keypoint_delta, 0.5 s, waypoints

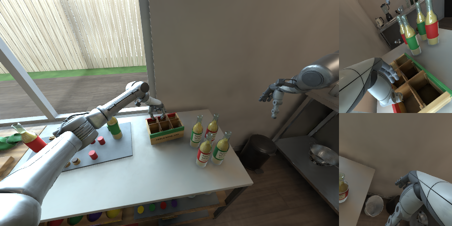R 438 355 460, -1 100 0, 22 1 98, 104, tips 9 -10 133, 25 112 135, 7 113 135, -11 113 131. L -78 560 615, 1 100 -6, -97 -1 -24, 36, tips 14 -25 134, 25 -77 136, 7 -78 135, -11 -44 72. Base. Camera 1487, 0 65 76, 100 0 0

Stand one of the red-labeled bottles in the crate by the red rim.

R500500500500500500500500500r500500500 L563421478495500498505500510t500503500i500497500m500498500r500501500 B500499500
